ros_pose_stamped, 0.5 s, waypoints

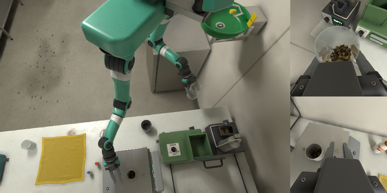R 206 -599 204, 58 -48 -66, -63 -77 0, 24. L 313 132 235, 67 -14 -73, -21 -98 0, 71. Base. Camera 329 -497 1273, -25 36 -90, 83 56 0
right_pose: {position: {x: 0.2056, y: -0.5989, z: 0.2040}, orientation: {x: 0.857, y: -0.307, z: 0.390, w: 0.139}}
right_gripper: {position: 0.0240}
left_pose: {position: {x: 0.3135, y: 0.1323, z: 0.2347}, orientation: {x: 0.925, y: -0.099, z: 0.366, w: 0.038}}
left_gripper: {position: 0.0710}
base: {forward: 0.0000, left: 0.0000, turn_left: 0.000}

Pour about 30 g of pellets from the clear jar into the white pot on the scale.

right_pose: {position: {x: 0.2031, y: -0.6006, z: 0.2040}, orientation: {x: 0.857, y: -0.306, z: 0.390, w: 0.139}}
left_pose: {position: {x: 0.3133, y: 0.1324, z: 0.2347}, orientation: {x: 0.925, y: -0.099, z: 0.366, w: 0.038}}
left_gripper: {position: 0.0664}
base: {forward: 0.0005, left: 0.0014, turn_left: 0.001}
